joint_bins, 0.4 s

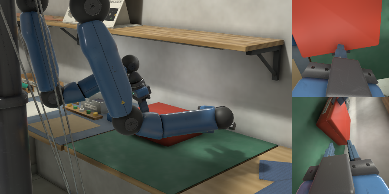R joints 20 11 82 70 -94 -168, 538 -159 905, 27 90 -34, 27 27 92, 44. L joints -21 3 114 -3 -99 9, 477 73 886, 30 -6 -95, -20 -98 0, 0. Torso joints 688. Base. Camera -530 -1349 1425, 56 79 -26, 82 -58 0

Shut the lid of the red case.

128 128 129 128 128 128 120 126 128 138 127 118 129 1 128 128 128 128
